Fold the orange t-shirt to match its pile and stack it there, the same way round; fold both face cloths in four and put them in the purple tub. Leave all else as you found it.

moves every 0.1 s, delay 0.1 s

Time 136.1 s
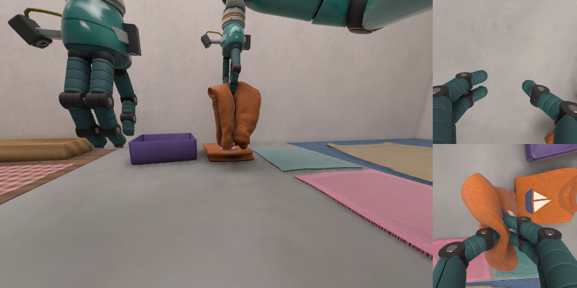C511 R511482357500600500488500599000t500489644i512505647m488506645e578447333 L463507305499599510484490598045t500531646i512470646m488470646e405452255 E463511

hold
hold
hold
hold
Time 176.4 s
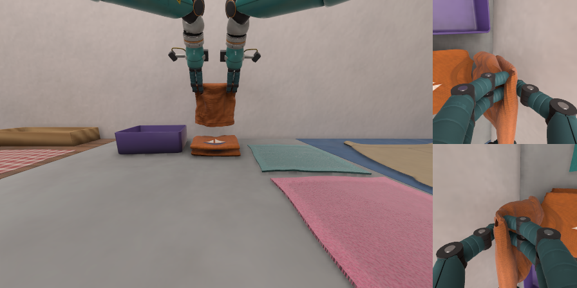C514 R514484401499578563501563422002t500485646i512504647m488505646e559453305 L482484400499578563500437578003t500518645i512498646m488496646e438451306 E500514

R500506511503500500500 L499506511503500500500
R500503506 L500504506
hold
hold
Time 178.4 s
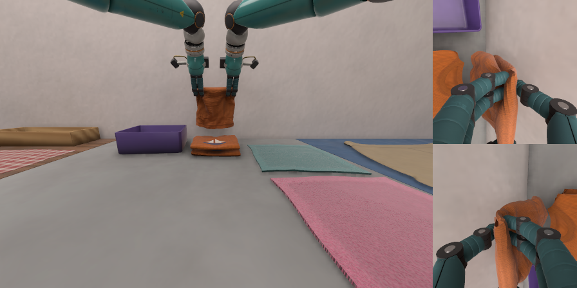C514 R514486405500575566500566425002t500485646i512504647m488505646e556455306 L483486405499575566500434575003t500518645i512498646m488497646e441453307 E500514

hold
hold
R500504498 L500503498
R500507496499500500500 L500507496
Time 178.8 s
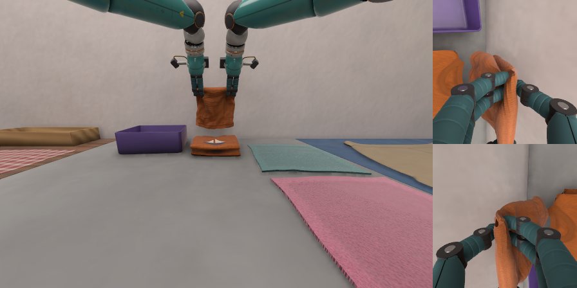C514 R514486405500575566500566425002t500485646i512504647m488505646e556455306 L483486405499575566500434575003t500518645i512498646m488497646e441453307 E500514

R500510495 L500509495499499500500
R500511494499500500500e509501500 L500510494
R501512493 L501512492499500499500
R500511492499499500500 L500512491
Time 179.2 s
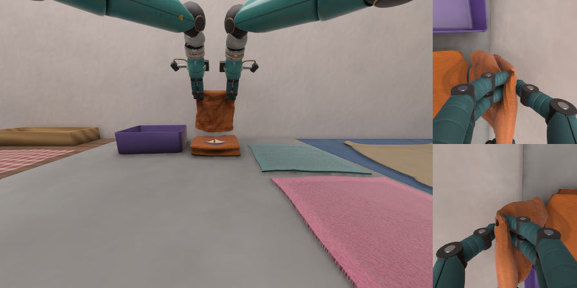C514 R514490403500576565500565424002t500485646i512504647m488505646e559456306 L483490403499576565499435576003t500518645i512498646m488497646e438454307 E500514

R500513490498499500500 L500512490498500500500
R500513488498500500500 L500513488
R500514486497500500500 L500513487498500500500
R500514485497500500500 L500514486497500500500
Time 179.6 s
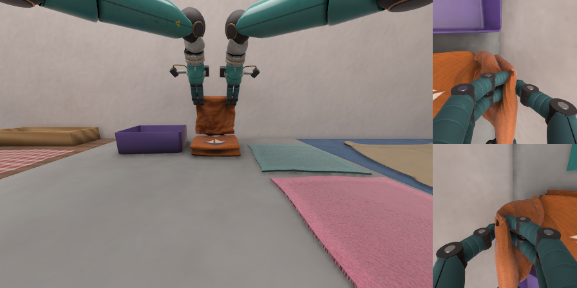C514 R514496399499577564501564423002t500485646i512504647m488505646e564458306 L483496398499577564499436577003t500518645i512498646m488497646e433456307 E500514

R500514485497500500500 L500514485497500500500
R501515485497500500500 L500514485497500500500
R500516485496500500500 L500515485497500499500e492501500
R500515485496500500500 L500515485496500499500
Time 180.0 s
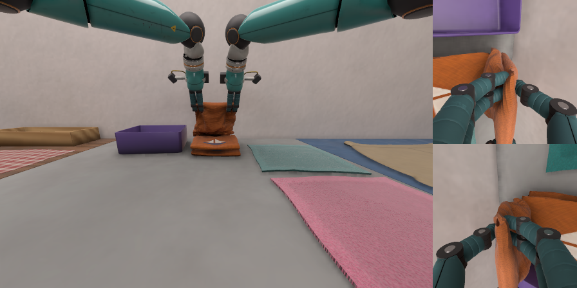C514 R514502392499580560501560420002t500485646i512504647m488505646e569460306 L483502392499580560500440580003t500518645i512498646m488497646e429458306 E500514

R500515484496500500500 L500514485496500500500
R500515484496500500500 L501514485496500500500
R500514485496500500500 L500514485496500500500
R500513485496500500500 L500514485496500500500
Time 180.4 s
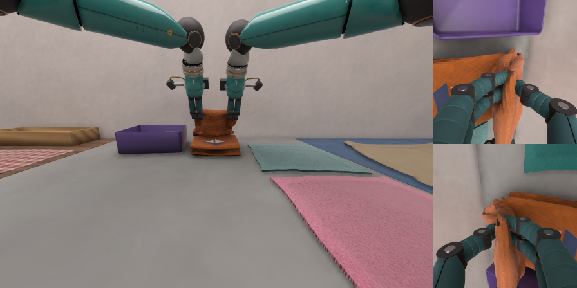C514 R514509385500583555501555417002t500485646i512504647m488505646e573462305 L483508385500583556499444583003t500517645i512498646m488496646e426459306 E500514

R500513485496500500500 L501513486496500500500
R500513486496500500500e505501499 L501512486496500500500
R501512487497500500500 L500511486497500500500
R500511487497500500500 L500511487497500500500
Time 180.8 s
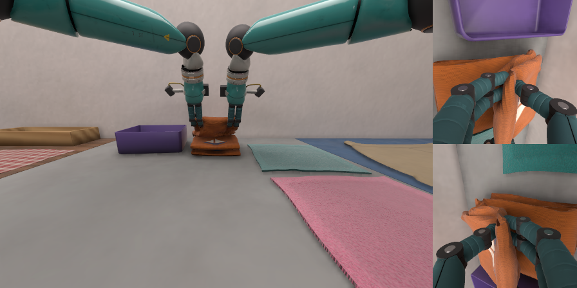C514 R514514378500586550501550414002t500485646i512504647m488505647e575464305 L483514378500586551499449586003t500517645i512498646m488496646e423461306 E500514

R500510488496500500500 L500510488496500500500
R500509489497500500500 L500509489
R501508490497500500500 L500508490498500500500
R501507491497500500500 L500507491497500500500
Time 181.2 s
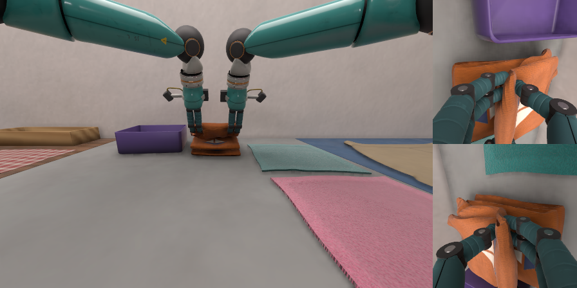C514 R514519373500588547501547412002t500485646i512504647m488505647e577465304 L483519373499588547499453588003t500517645i512498647m488496646e421463305 E500514

R500506492 L500506492
R500505493499500500500 L500505494498500500500
R500503496499500500500
L500501499
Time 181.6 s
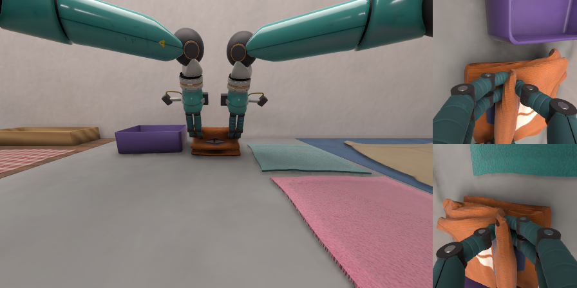C514 R514522369500590544501544410002t500485646i512504647m488505647e579466304 L483522369499590544499456590003t500517645i512497647m488496646e421464305 E500514

hold
hold
hold
R500500499 L500500498
R500500497 L500500497
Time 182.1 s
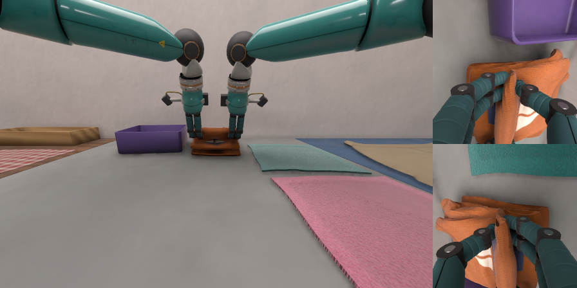C514 R514522369500590544501544410002t500485646i512504647m488505647e579466304 L483522369499590543499457590003t500517645i512497647m488496646e421464305 E500514

R500500496 L500500497
R501500497 L500500497
hold
R500500499
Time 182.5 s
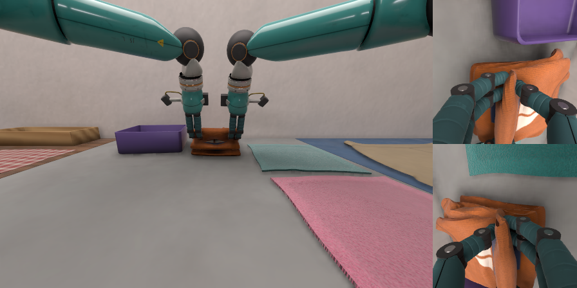C514 R514522368500590544501544410002t500485646i512504647m488505647e579466304 L483522367499590543499456590003t500517645i512497647m488496646e420464305 E500514

hold
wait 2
R500500498499500500500t500527485i500480489m500480489 L500499498t500473486i500520488m500518490
R500499497498500500500t500510493i500498496m500498496 L500498496499500500500t500489494i500501496m500500497
R500498496t500488499i500521500m500521500 L500497496498500500500t500510500i500480500m500478501
